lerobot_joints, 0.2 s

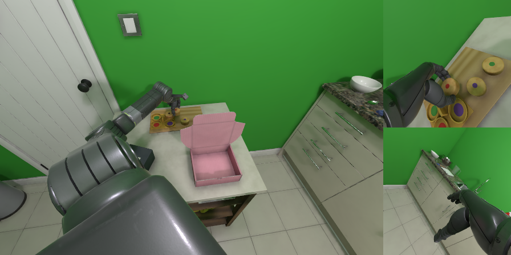R joints -6 27 19 138 30 -78 8, 390 -328 203, 34 0 -94, 94 0 34, 96, tips 15 -12 123, 21 106 124, 4 106 125, -13 107 122, -28 104 102. L joints 3 55 11 78 39 -60 24, 418 646 76, 0 0 -100, -80 -60 0, 43, tips 15 -16 124, 24 -75 125, 6 -74 125, -10 -41 61, -22 -40 56. Torso joints 378. Base. Head 49 46. Camera 43 63 651, 45 52 -72, 76 -65 0
{"right_j1.pos": -5.5, "right_j2.pos": 26.8, "right_j3.pos": 19.3, "right_j4.pos": 138.2, "right_j5.pos": 30.1, "right_j6.pos": -78.0, "right_j7.pos": 8.0, "right_grip.pos": 100, "right_thumb_x.pos": 15.0, "right_thumb_y.pos": -12.0, "right_thumb_z.pos": 123.1, "right_index_x.pos": 21.1, "right_index_y.pos": 105.7, "right_index_z.pos": 124.2, "right_middle_x.pos": 4.0, "right_middle_y.pos": 106.3, "right_middle_z.pos": 125.3, "right_ring_x.pos": -12.5, "right_ring_y.pos": 106.7, "right_ring_z.pos": 121.6, "right_little_x.pos": -28.1, "right_little_y.pos": 104.4, "right_little_z.pos": 102.2, "left_j1.pos": 2.9, "left_j2.pos": 55.2, "left_j3.pos": 11.1, "left_j4.pos": 78.3, "left_j5.pos": 38.7, "left_j6.pos": -60.4, "left_j7.pos": 23.8, "left_grip.pos": 45, "left_thumb_x.pos": 15.0, "left_thumb_y.pos": -16.2, "left_thumb_z.pos": 124.3, "left_index_x.pos": 23.8, "left_index_y.pos": -74.5, "left_index_z.pos": 125.3, "left_middle_x.pos": 6.0, "left_middle_y.pos": -74.3, "left_middle_z.pos": 125.4, "left_ring_x.pos": -10.0, "left_ring_y.pos": -40.9, "left_ring_z.pos": 61.3, "left_little_x.pos": -21.6, "left_little_y.pos": -39.9, "left_little_z.pos": 55.5, "t1.pos": 378.1, "forward.pos": 0.0, "left.pos": 0.0, "turn_left.pos": 0.0, "pan.pos": 49.4, "tilt.pos": 46.3}

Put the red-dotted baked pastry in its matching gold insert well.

{"right_j1.pos": -5.5, "right_j2.pos": 26.8, "right_j3.pos": 19.3, "right_j4.pos": 138.2, "right_j5.pos": 30.1, "right_j6.pos": -78.0, "right_j7.pos": 8.0, "right_grip.pos": 100, "right_thumb_x.pos": 14.9, "right_thumb_y.pos": -12.0, "right_thumb_z.pos": 123.1, "right_index_x.pos": 21.1, "right_index_y.pos": 105.6, "right_index_z.pos": 124.3, "right_middle_x.pos": 3.9, "right_middle_y.pos": 106.3, "right_middle_z.pos": 125.3, "right_ring_x.pos": -12.6, "right_ring_y.pos": 106.7, "right_ring_z.pos": 121.6, "right_little_x.pos": -28.1, "right_little_y.pos": 104.3, "right_little_z.pos": 102.2, "left_j1.pos": -12.7, "left_j2.pos": 55.8, "left_j3.pos": 23.5, "left_j4.pos": 84.7, "left_j5.pos": 41.7, "left_j6.pos": -59.4, "left_j7.pos": 24.2, "left_grip.pos": 30, "left_thumb_x.pos": 15.1, "left_thumb_y.pos": -20.5, "left_thumb_z.pos": 123.4, "left_index_x.pos": 23.4, "left_index_y.pos": -73.2, "left_index_z.pos": 125.0, "left_middle_x.pos": 6.1, "left_middle_y.pos": -72.9, "left_middle_z.pos": 124.8, "left_ring_x.pos": -10.1, "left_ring_y.pos": -40.6, "left_ring_z.pos": 61.1, "left_little_x.pos": -21.3, "left_little_y.pos": -39.9, "left_little_z.pos": 55.4, "t1.pos": 378.1, "forward.pos": 0.0, "left.pos": 0.0, "turn_left.pos": 0.0, "pan.pos": 49.4, "tilt.pos": 46.3}
